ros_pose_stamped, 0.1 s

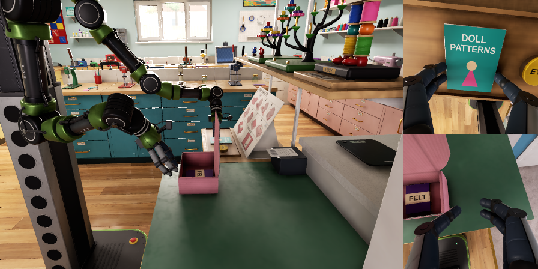R 446 -293 152, 56 -14 -82, -9 -99 11, 34, tips 0 -26 145, 12 25 146, -12 25 146. L 636 257 22, 3 1 -100, -2 -100 -1, 85, tips 0 51 145, 12 -51 146, -12 -51 146. Base. Camera 519 -978 514, 3 94 -35, 100 -3 -1
right_pose: {position: {x: 0.4462, y: -0.2926, z: 0.1521}, orientation: {x: 0.953, y: -0.025, z: 0.293, w: 0.066}}
right_gripper: {position: 0.0338}
right_thumb: {thumb_x: 0.0000, thumb_y: -0.0262, thumb_z: 0.1454}
right_index: {index_x: 0.0115, index_y: 0.0245, index_z: 0.1463}
right_middle: {middle_x: -0.0115, middle_y: 0.0247, middle_z: 0.1464}
left_pose: {position: {x: 0.6358, y: 0.2565, z: 0.0217}, orientation: {x: -1.000, y: 0.008, z: -0.015, w: 0.007}}
left_gripper: {position: 0.0849}
left_thumb: {thumb_x: 0.0000, thumb_y: 0.0511, thumb_z: 0.1447}
left_index: {index_x: 0.0115, index_y: -0.0508, index_z: 0.1465}
left_middle: {middle_x: -0.0115, middle_y: -0.0510, middle_z: 0.1464}
base: {forward: 0.0000, left: 0.0000, turn_left: 0.000}

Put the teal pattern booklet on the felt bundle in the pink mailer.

right_pose: {position: {x: 0.4467, y: -0.2923, z: 0.1520}, orientation: {x: 0.953, y: -0.025, z: 0.293, w: 0.067}}
right_gripper: {position: 0.0340}
right_thumb: {thumb_x: 0.0000, thumb_y: -0.0263, thumb_z: 0.1454}
right_index: {index_x: 0.0115, index_y: 0.0254, index_z: 0.1462}
right_middle: {middle_x: -0.0115, middle_y: 0.0253, middle_z: 0.1462}
left_pose: {position: {x: 0.6343, y: 0.2575, z: 0.0259}, orientation: {x: -1.000, y: 0.008, z: -0.024, w: 0.007}}
left_gripper: {position: 0.0698}
left_thumb: {thumb_x: 0.0000, thumb_y: 0.0361, thumb_z: 0.1447}
left_index: {index_x: 0.0115, index_y: -0.0359, index_z: 0.1466}
left_middle: {middle_x: -0.0115, middle_y: -0.0390, middle_z: 0.1463}
